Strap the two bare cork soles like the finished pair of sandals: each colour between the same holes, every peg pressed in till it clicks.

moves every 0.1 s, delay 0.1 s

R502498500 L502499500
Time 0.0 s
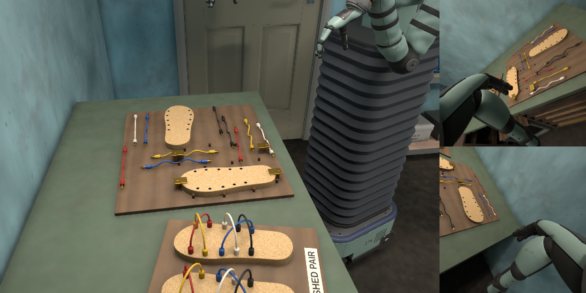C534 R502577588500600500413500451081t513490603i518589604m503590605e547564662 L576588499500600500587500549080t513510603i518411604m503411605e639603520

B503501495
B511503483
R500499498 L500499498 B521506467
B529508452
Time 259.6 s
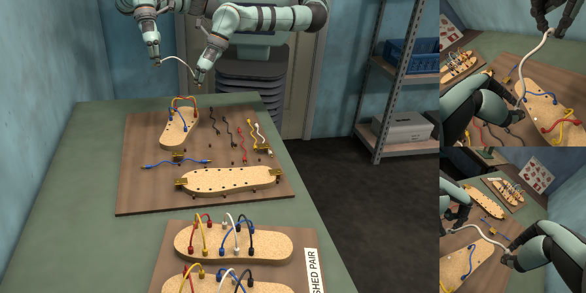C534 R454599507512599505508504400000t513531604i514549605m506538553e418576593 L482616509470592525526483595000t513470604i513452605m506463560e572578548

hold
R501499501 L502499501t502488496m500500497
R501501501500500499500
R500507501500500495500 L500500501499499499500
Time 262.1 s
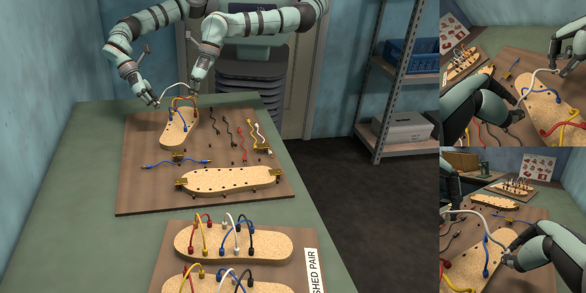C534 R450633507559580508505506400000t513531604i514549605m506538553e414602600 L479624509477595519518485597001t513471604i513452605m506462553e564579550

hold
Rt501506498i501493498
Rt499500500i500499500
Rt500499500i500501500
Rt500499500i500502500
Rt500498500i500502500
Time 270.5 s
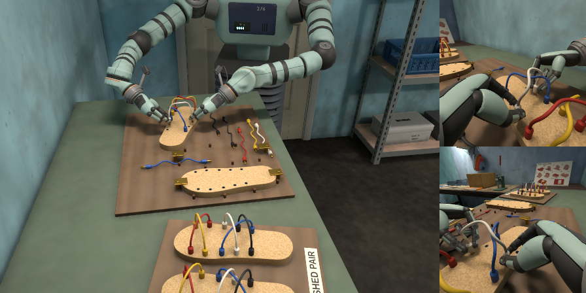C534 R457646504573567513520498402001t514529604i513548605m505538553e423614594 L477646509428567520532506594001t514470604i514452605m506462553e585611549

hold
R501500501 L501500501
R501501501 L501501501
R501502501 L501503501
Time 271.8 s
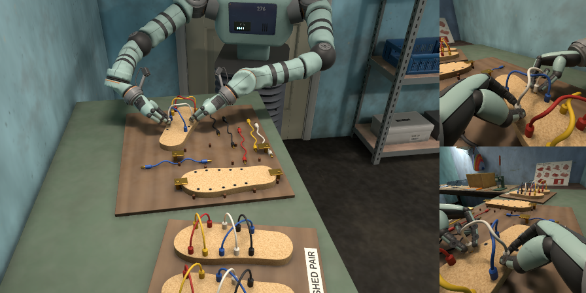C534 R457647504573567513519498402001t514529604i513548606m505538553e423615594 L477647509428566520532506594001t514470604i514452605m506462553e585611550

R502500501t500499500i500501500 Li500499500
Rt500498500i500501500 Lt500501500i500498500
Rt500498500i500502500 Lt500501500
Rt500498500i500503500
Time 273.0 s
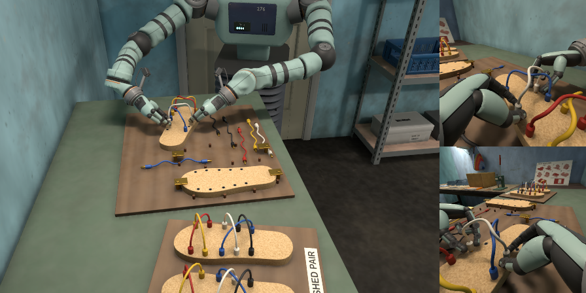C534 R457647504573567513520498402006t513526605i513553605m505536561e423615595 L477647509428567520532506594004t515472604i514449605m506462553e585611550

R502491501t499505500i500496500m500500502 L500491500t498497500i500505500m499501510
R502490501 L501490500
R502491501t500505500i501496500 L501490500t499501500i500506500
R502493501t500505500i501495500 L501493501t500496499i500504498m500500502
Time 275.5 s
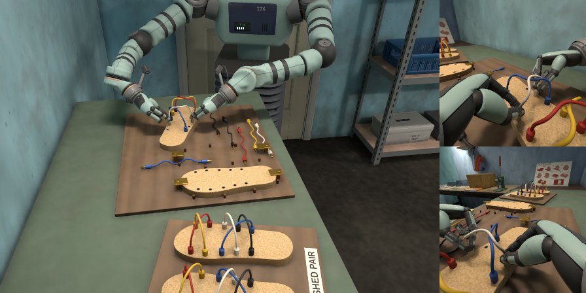C534 R457645504573567513519498402000t514530606i515543605m505537560e424614593 L477645508428567521532506594000t514468603i516456605m505463556e585609549

R503495502t499495498i497515500 L501493501t498508501i497489500
R502494503t499495498 L500493503t499507501
R502494503t500498499i500503498 Lt500503500i499498500
Ri500499499 Lt501500500m500500501
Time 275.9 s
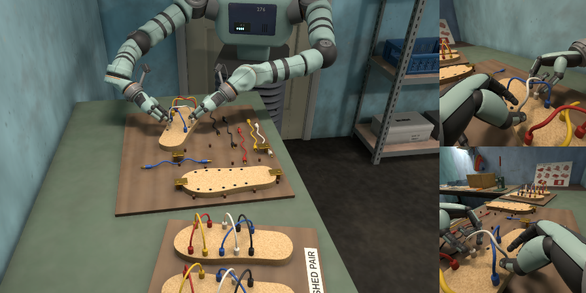C534 R458643504573567513520498402008t512525604i512555606m505537562e423613594 L477643508428567520532506594008t512476605i513446605m505463562e585608549

Lt500499500
Rt500502500i500497500 Lt500497500i500502500
Rt500504500i501495500 Lt500495500i501504500
Lt500495500i501504500
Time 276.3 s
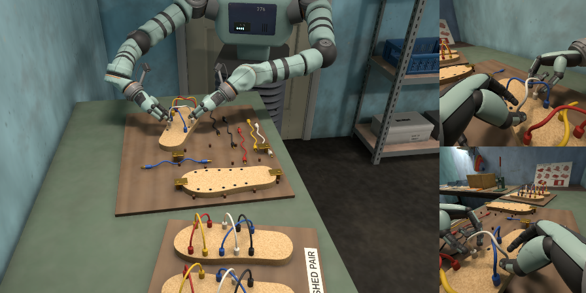C534 R458643504573567513520498402005t513527604i513552605m505537562e423613594 L477643508428567520532506594005t513473604i513448605m505464563e585608549

Rt500503500i501495500 L502498502t500495500i501504500
Rt500503500i500495500 Lt500496500i500504500
Rt500503500i500495500 Lt500495500i500504500
Rt500503501i501495500 Lt500495500i500505500
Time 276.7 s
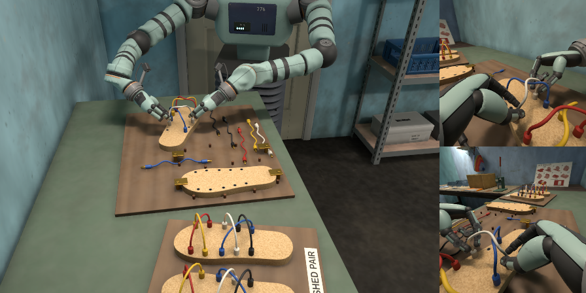C534 R458643504573567513520498402000t513530604i514546606m505537562e423613594 L477643508428567520532506594000t513469605i514453605m505463563e585608549

Rt500504500i501495499 Lt500494500i501505500
Rt500505500i501494499 Lt500493499i501506499
Rt500507499i501494498 Lt500492499i501507498
Rt500507498i501492498 L500500501t500491497i501507498
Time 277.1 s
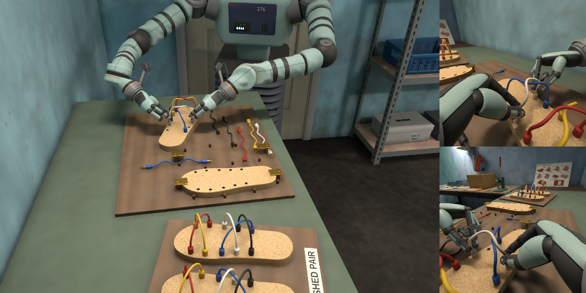C534 R458643504573567513519498402000t513531605i514544606m505537562e423613594 L477643508428567520532506594000t513467606i514454606m505463563e585608549

Rt501518493i503482492m500500498 Lt501481492i503518492m500500498
Rt503527487i505473486m500500497 Lt503471486i506528486m500500497
Rt503529485i506471483 Lt503468483i506530483
Rm500500497 Lt503469484m500500497
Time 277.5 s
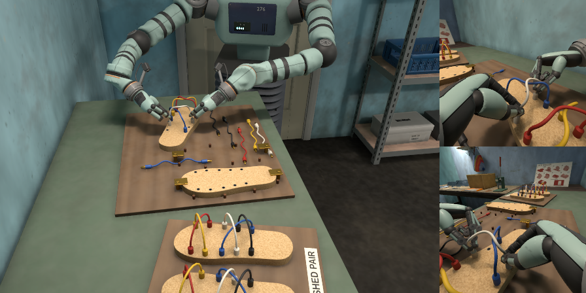C534 R458643504573567513520498402000t514534604i515539604m505537560e423613594 L477643508428567520532506594000t514465605i514457605m505463560e585608549

Rt503529486 Lm500500497
Rm500500497 Li506527484
R501500501 Lm500500497
R501501501m500500497 L502500501
R500503500 L502503501m500500498
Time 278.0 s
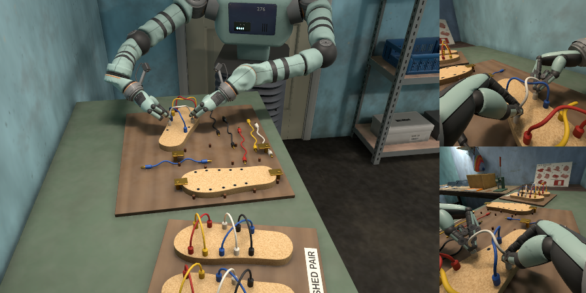C534 R458643504573567513520498402000t513535605i514541605m505537556e423613594 L477643508428567520532506594000t513464605i514458605m505463556e585608549

R500505500t503528485m500500498 L502505501m500500498
R500508500m500501498 L502508500m500500498
R500512499 L502512499m500499498
R500514499 L501514499
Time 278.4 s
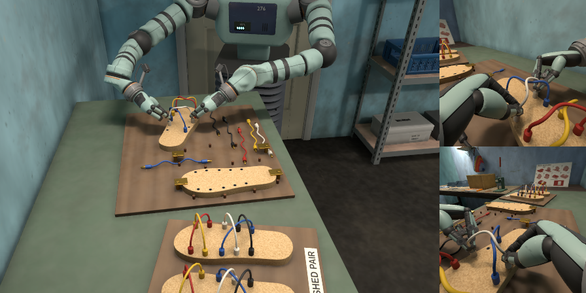C534 R458644504573567513520497402000t513534605i515541605m505537554e424614593 L478645508428566520532507594000t513464605i514457605m505463554e585609549

R500515499t503529485 L500514498
R500514498t503527487i505476486 L500515498
R500514498t502522491i504480490 L500515498
Rm500500501
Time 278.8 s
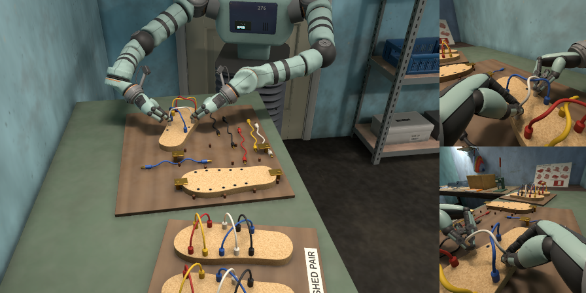C534 R458645504573567512519497402000t513533605i515541605m505538553e426615592 L478645508427565520532507594000t514464605i515457605m505462553e584610549

Rt502523490i504479489
Rt502525489i504478488 L499515498
Rt502526488i504477487
Lt502473486i505526485
R499511498t502525489i504478488m500500499 L499512498t502476489i504523488
R500508498t501523490i503479489 L499509498t501478490i503521489
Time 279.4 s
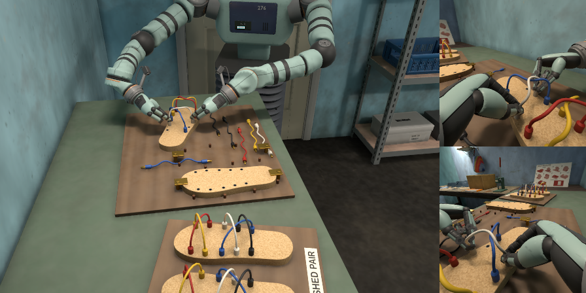C534 R458646504573567512519497402000t514533605i515541605m505538554e425615592 L478645508427565520532507594000t514464605i515457605m505462553e584610549

R500503498t501516494i502487494m500499501 L499504498t501486494i502514494m500500502
R500499499t499501498i499503499m500500505 L500500498t499502498i499498498m500501506
R500499499t499491500i498515501m500498507 L500498499t499513500i498488500m500500507
R500498500t499488500i498517501m500499507 L500498500t499514500i498485500m500500505
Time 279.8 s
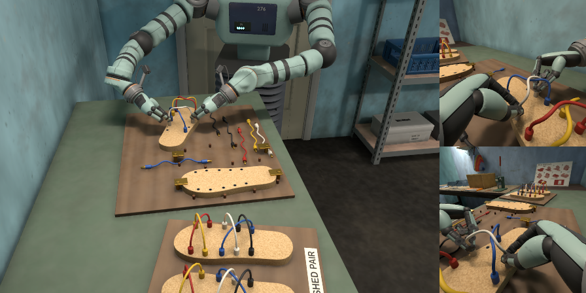C534 R458645503573567513520498402000t514531604i514543604m505537558e424614593 L478645508428566520533506594000t513468604i514455604m505463558e585609549

Rt498488500i498518501m500500502 L501498500t499514500i498484501m500500502
R500496501t499494500i499507500m500500502 L502497501t500506500m500500502
R500495502t500499500i500501500 L503496502t500501500i500498500
R499494502i500498500m500500502 L505495502i500502500
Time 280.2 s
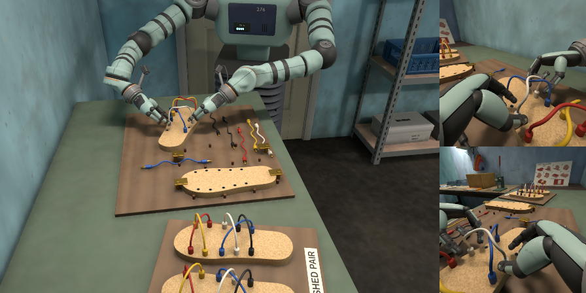C534 R457644503573567513520498402014t513521605i512558605m506536562e424614593 L478644507428567520532506594015t513479605i512440605m505463561e585609549

R495491501 L508493500499501499500m500500501
R491486499500500502500 L510491499499502497500i500502500
R489480499499501504500 L511492498498503494500e502478495
R489475500498502506500 L510494498497506491500e498474495
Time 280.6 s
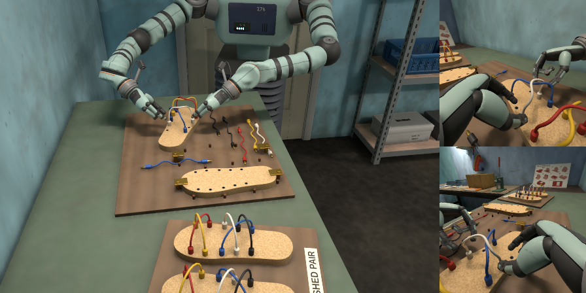C534 R453638502571569512519498402012t513522605i513557605m506536562e422610593 L481641506432571521535506593012t513478605i513443605m505463562e588603547

R491472501498503508500 L508496498496508489500e493477496
R493472500498503510500 L505499499494509487500
R493471500497503510500 L504500500493509486500
R493471500497503510500 L505501500493509486500
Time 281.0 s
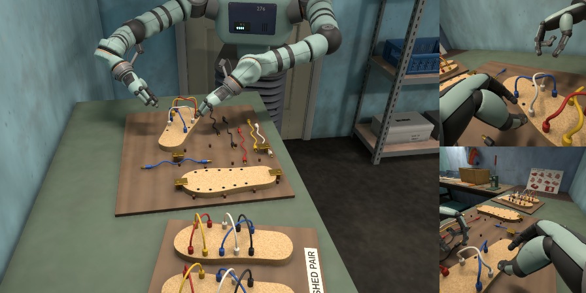C534 R448627502561579506515496401012t513522605i513557605m506536562e418601595 L484641505450584522548506587012t513478605i513443605m505463562e585594546

R493470500498503510500e495477500 L505501500493509487500
R493471500498503510500 L505500499492509487500
R493471500498503510500 L505500499491509487500
R494470500498503510500 L504500500491510488500
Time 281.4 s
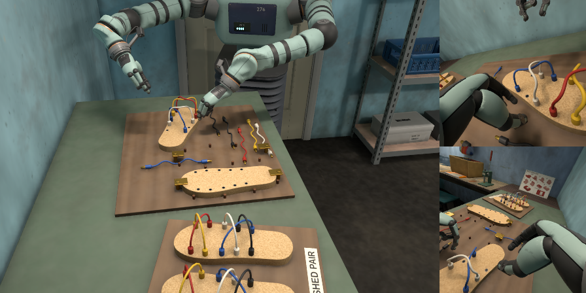C534 R444614501548588501511495401012t513522605i513557605m506536562e415591596 L487642504471594517561505579012t513478605i513443605m505463562e581591546

R494471500498504510500 L504501500491510489500
R493471500498504510500t500498500i500502500 L505501500490509489500
R493471500498503510500 L505501501489509489500
R494472500498503510500 L505500501489509489500
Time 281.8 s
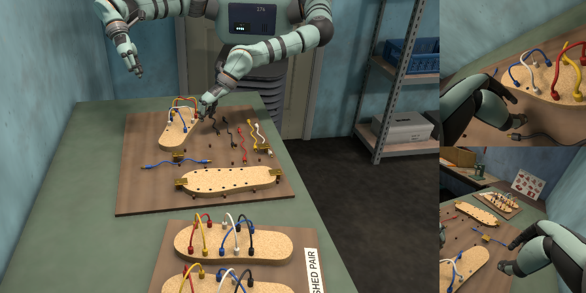C534 R440602500534594496506493400014t513520605i513558605m506536563e415583596 L489644503490599504573505568012t513478605i513443605m505463562e578588546

R494473500499503509500 L505501500489509490500
R495476500499503508500 L505501500488509491500
R497483500499502506500 L505501500488509491500e497495502
R499490501500501504500 L505501501488510491500e496495501
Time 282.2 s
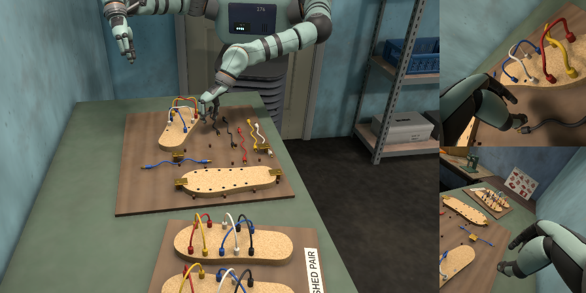C534 R437592499523597493503492400015t513520605i513559605m506536563e417577595 L491645502504599487583504556012t513478605i513443605m505463562e577586546

R500495501500501502500 L506502501488510492500
R501498501 L506502501487509493500
L506501500487509493500
L506501501487510493500
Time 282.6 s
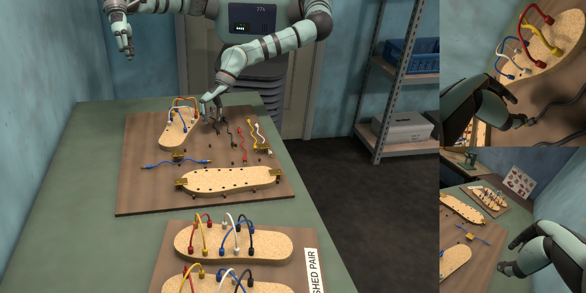C534 R437591499521598493502492400015t513520605i513559605m506536563e417576595 L493646501512593467591503542012t513478605i513443605m505463562e577584546

L506502501486510494500
L506502501486509495500
L507502501486509495500
L507502501486510496500
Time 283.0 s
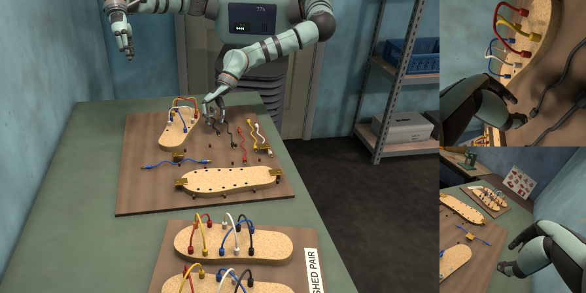C534 R437591500521598493502492400015t513520605i513559605m506536563e417576595 L496647500514583445596502527012t513478605i513443605m505463562e580585546

L506502500487509497500
L505502500490506498500
L503501501494504499500
L502500501497502499500
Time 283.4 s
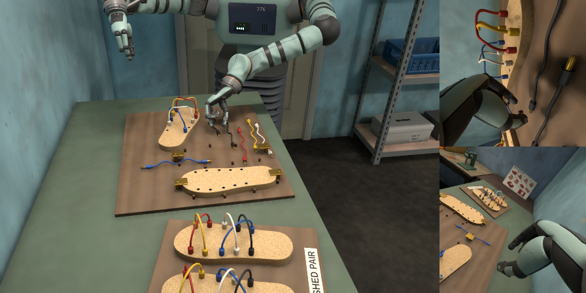C534 R437591499521598493502492400015t513520605i513559605m506536563e417576595 L497648500510573432599502517012t513478605i513443605m505463562e584588545

hold
hold
L501502501
L501506500
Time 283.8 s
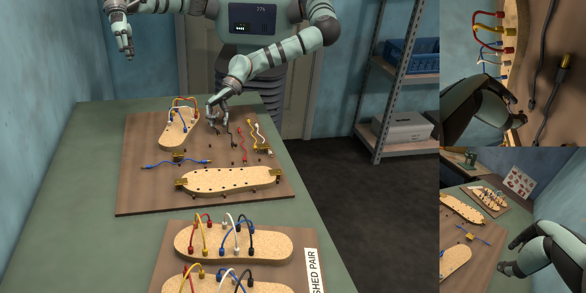C534 R437591500521598493502492400015t513520605i513559605m506536563e417576595 L497648499510572431599502516012t513478605i513443605m505463562e584589545

L501510500
L501513500e495509501
L501510500e495507501
L501506501e496506501
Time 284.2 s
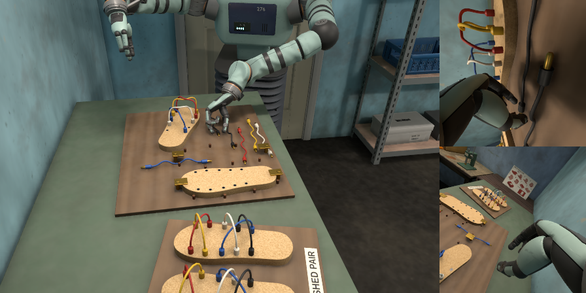C534 R437591499521598493502492400015t513520605i513559605m506536563e417576595 L497654499510572431599502516012t512478605i513443605m505463562e582592546

hold
hold
L501501500t502500500
Lt502497500i500503500
Lt502495500i501505500
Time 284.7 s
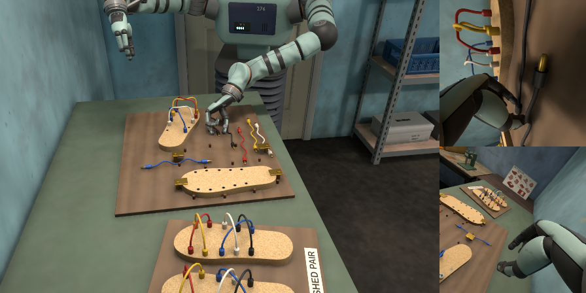C534 R437591500521598493502492400015t513520605i513559605m506536563e417576594 L497654499510572431599502516012t511478604i512443605m505463562e582592546

hold
Lt502494500i501506500
Lt502494500i501507500
Lt502493500i501508500
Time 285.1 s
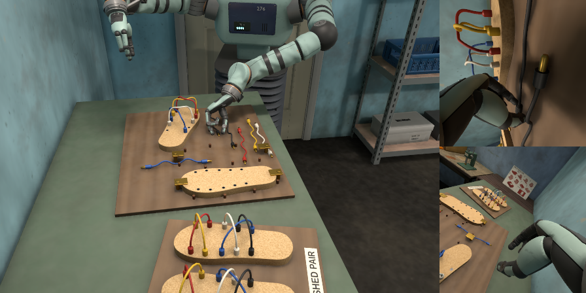C534 R437591500521598493502492400015t513520605i513559605m506536563e417576594 L497654499510572431599502516008t511475605i512445606m505463562e582592546

Lt501493499i501509499
Lt501493499i501511498
Lt501494499i502512498
L503502500t501499500i502510498
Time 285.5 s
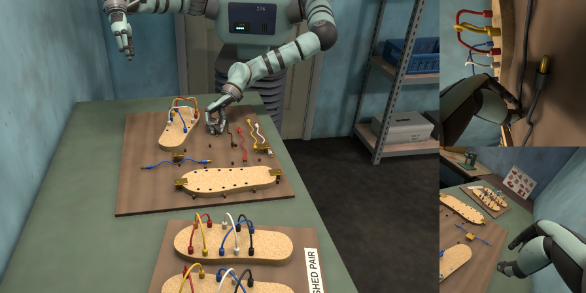C534 R437591500521598493502492400015t513520605i513559605m506536563e417576594 L497654499509572431599502516001t512469605i513448607m505463562e582592546

Lt501495498i502512496
Lt502491496i503516494m500500497
Lt502488495i504519493
Lt501490496i503519493
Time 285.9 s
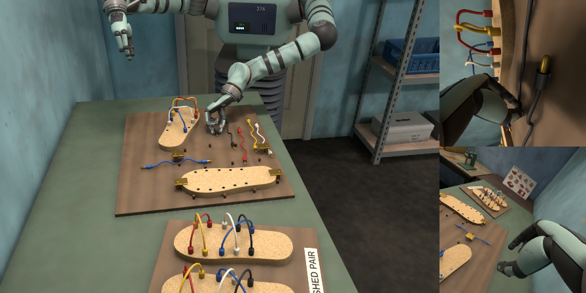C534 R437591500521598493502492400015t513520605i513559605m506536563e417576594 L496654499509572431599503516000t513467604i513448607m505463560e582593546

Lt501491497m500500497
hold
Lm500500497
hold
